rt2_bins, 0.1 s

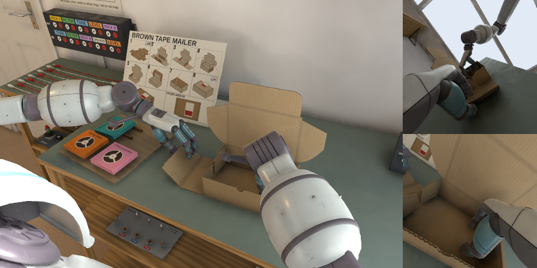R 689 -258 24, 0 1 -100, 99 12 1, 29, tips 21 24 154, 22 92 155, 9 54 93. L 681 21 47, 5 -46 -89, -7 89 -46, 22, tips 22 -35 153, 30 -79 154, 6 -77 155. Base. Camera 56 -500 710, 66 47 -59, 54 -84 -6

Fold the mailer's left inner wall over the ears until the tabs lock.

0 128 128 128 128 128 128 185 128 128 128 128 128 128 128 128 128 128 126 129 132 130 128 223 128 127 128 128 129 128 128 129 128 128 128 128
